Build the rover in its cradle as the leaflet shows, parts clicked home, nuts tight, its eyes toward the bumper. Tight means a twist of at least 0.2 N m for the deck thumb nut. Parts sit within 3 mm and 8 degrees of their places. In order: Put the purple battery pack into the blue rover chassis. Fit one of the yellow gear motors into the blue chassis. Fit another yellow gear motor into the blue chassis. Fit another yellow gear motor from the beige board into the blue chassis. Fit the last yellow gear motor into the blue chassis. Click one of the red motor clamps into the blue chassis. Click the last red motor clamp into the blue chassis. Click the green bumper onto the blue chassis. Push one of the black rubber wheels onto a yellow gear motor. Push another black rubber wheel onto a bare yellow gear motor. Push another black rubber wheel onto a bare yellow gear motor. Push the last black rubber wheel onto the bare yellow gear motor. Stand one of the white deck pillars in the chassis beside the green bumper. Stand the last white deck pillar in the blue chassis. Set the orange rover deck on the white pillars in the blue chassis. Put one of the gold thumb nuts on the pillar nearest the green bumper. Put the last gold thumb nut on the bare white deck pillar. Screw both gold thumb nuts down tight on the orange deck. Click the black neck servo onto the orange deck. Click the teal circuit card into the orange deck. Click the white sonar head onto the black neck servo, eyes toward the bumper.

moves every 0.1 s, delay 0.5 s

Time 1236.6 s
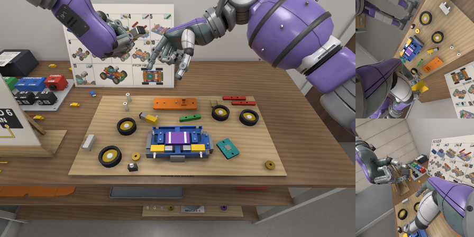C550 R496559333460562433421513560052t515501624i515592625m507544575r490541566e579546295 L475544340542541581460428556004t516466624i516439625m507455563r490457555e394510267 E500550

R503517494517495492500 L500521508487486496500
R504517493517495492500 L500521508487486496500e509501510
R504517493517495493500 L500522509487486496500e509502510
R504517493517495493500 L500521509488486496500e509503510
R504517493517495492500 L499521508487486496500
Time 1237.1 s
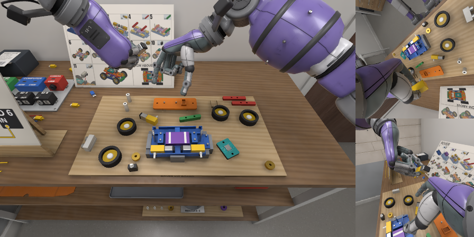C550 R498569331475585453417506555052t515501624i515592625m507544575r490541566e584545293 L475556344525558578441445559004t516466624i516439625m507455563r490457555e398512273 E500550

R505517492517495492500 L499521509487486496500
R505517492516496493500 L500521509487486496500
R504518494513497495500 L500521509488486496500
R503519496508497496500 L500522509488486496500
R501512498504498498500 L499522509487487497500
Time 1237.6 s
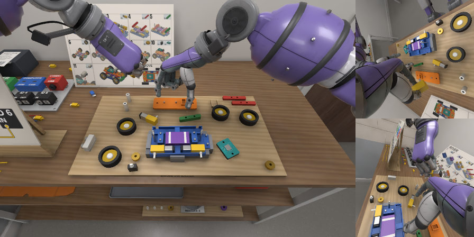C551 R501578328491598481413501549052t515501624i515592625m507544575r490541566e589546290 L474568348511574567423463553004t516466624i516439625m507455563r490457555e403514278 E500550

L499522509487486496500e512508512
L499521509487486496500
L499521510488486496500
L499521511488486496500
L498521511488486496500
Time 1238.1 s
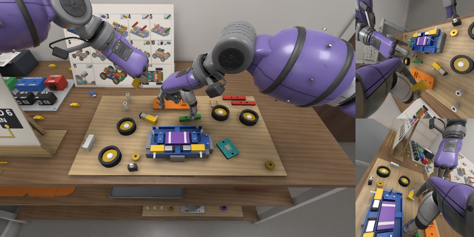C550 R503587326500600500410500544052t515501624i515592625m507544575r490541566e592548288 L473578352502586551411479540004t516466624i516439625m507455563r490457555e407518283 E500550

L498521512487486497500
L498521512487486497500
L498521513487486496500
L498521512488487496500
L498521510491490497500
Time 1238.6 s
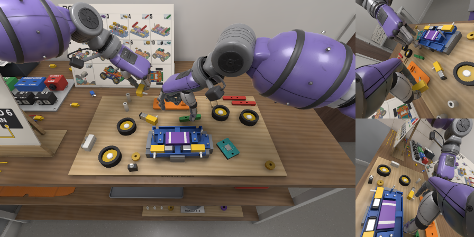C551 R503587326500600500410500544052t515501624i515592625m507544575r490541566e593548288 L473591357499596527402494517004t516466624i516439625m507455563r490457555e415526289 E500550

L499520506495493498500
L499513503
L500505501499499500500
hold
hold
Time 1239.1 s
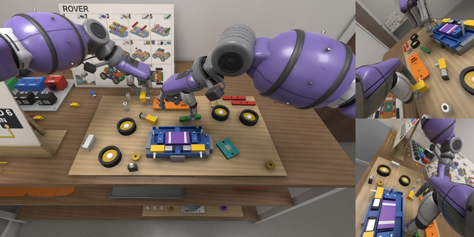C551 R503587326500600500410500544052t515501624i515592625m507544575r490541566e593548288 L472601362501600506400501496004t516466624i516439625m507455563r490457555e423534294 E500550

L501489498500497500500
L504478496500492500500
L507475493501487501500
L509479490500483500500e477470488
L506484488500481499500
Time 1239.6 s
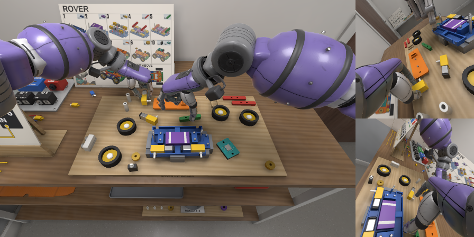C551 R503587326500600500410500544052t515501624i515592625m507544575r490541566e593548288 L472606363502600503400502491004t516466624i516439625m507455563r490457555e427538295 E500550

L501486487500480499500
L495490486500480500500
L490492486500480500500
L485496485500480499500e483478484
L482497485500479499500e483482483
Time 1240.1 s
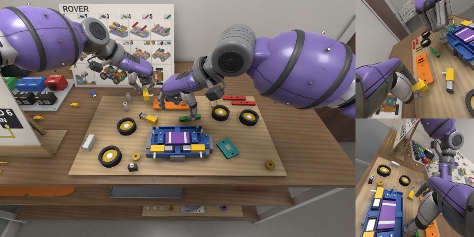C550 R503587326500600500410500544052t515501624i515592625m507544575r490541566e593548288 L474596360501600503404502471004t516466624i516439625m507455563r490457555e419529292 E500550

L480498485499479499500e484485483
L481498485499480500500e486487484
L481499486500480500500e485492484
L481503487500480500500e481507484
L481505490500480500500e480517485
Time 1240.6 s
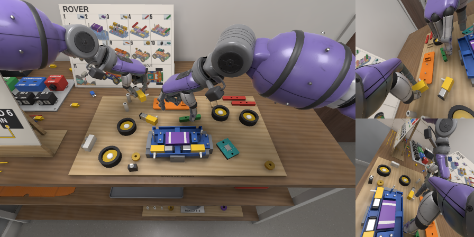C550 R503587326500600500410500544052t515501624i515592625m507544575r490541566e593548288 L469592352500600504423503436004t516466624i516439625m507455563r490457555e408514282 E500550

L480507492500479500500e480524485
Re500497501 L479509493500479500500e483525488
L479512494500480500500
L480512495500480500500
L480514494500480500500
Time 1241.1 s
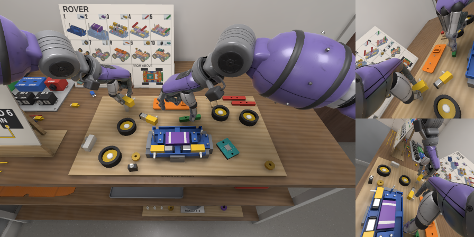C550 R503587326500600500410500544052t515501624i515592625m507544575r490541566e593548288 L460592345500600504447503415004t516466624i516439625m507455563r490457555e401512276 E500550

L480512495500481500500
L481513495500481501500
L485516496500485501500
L490517497500490500500
L495511499500495500500
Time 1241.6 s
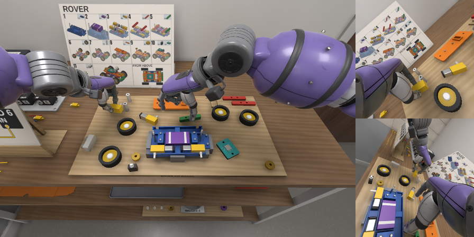C551 R503587326500600500410500544052t515501624i515592625m507544575r490541566e593547288 L448599341499600503486503401004t516466624i516439625m507455563r490457555e392523269 E500550

hold
hold
hold
L500501500
L500502500
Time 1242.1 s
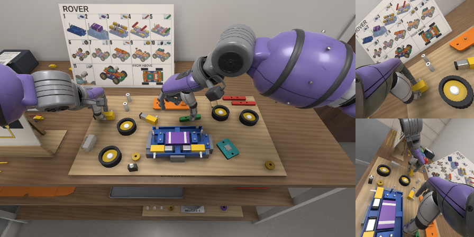C551 R503587326500600500410500544052t515501624i515592625m507544575r490541566e593547288 L441606339498600502509503400004t516466624i516439625m507455563r490457555e392528268 E500550

L501503499499501500500
L501503499
L500502500
Lt504476490
L500500500
hold
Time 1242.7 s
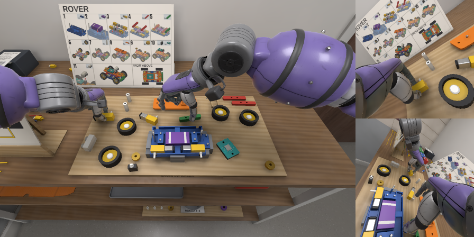C551 R503587326500600500410500544052t515501624i515592625m507544575r490541566e593547288 L441606339497600502509503400004t516466624i516439625m507455563r490457555e392528268 E500550

hold
R500495502494502502500 Lt501487496i502514495
R500488505489503505500 Lt499500500i500500501
R500484508486504507500 Lt500501500i500499500
R501483508484505507500 L500499500t500501500i500499500
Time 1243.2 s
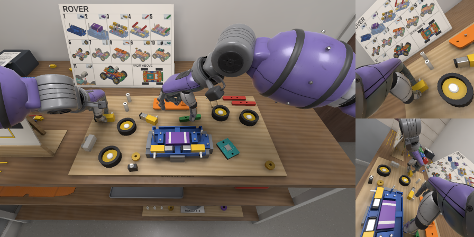C551 R503587326500600500410500544052t515501624i515592625m507544575r490541566e593547288 L441607339498600502508502400004t517467624i516439625m507455563r490457555e392528269 E500550

R500482507483505507500 Lt500502499i500499499
R500481507483505507500 Lt500502500i500498500
R500482507483505508500 L500498500t499506500i499494500m500501504r500502504
R500482506483505508500 L500496500i499495500m500500506r500503506e500494500
R501483506483505508500 L500493500t498504501i499497500m500500506r500503507
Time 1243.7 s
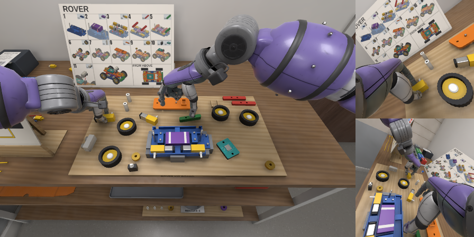C550 R503583328494599487412501547052t515501624i515592625m507544575r490541566e592547289 L442607339498600502508502400007t517468624i516437626m507455563r490457555e392528269 E500550

R501482506483505507500 L500491500499500499500t499501500m500500506r500501506
R500483506483505507500 L500490500t499500500m500501505r500500505
R500483505483505507500 L500491501499500499500t500501500
R500483505483505508500 L500491501499500499500
R501483505483505508500e494499503 L500492501499500499500m499500501
